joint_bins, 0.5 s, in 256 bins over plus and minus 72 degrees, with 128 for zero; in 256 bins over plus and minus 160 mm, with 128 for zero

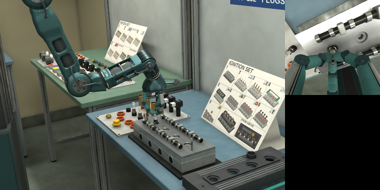R joints -7 11 96 28 -79 136, 480 102 117, -1 0 -100, -60 -80 0, 5, tips 0 -10 150, 9 5 150, -11 6 151. Torso joints 845. Base. Camera 180 -1392 715, 16 93 -33, 98 -18 -6

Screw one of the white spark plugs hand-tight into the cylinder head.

128 128 127 129 127 126 11 128 122 130 136 132 133 116 134 135 128 128 128 128
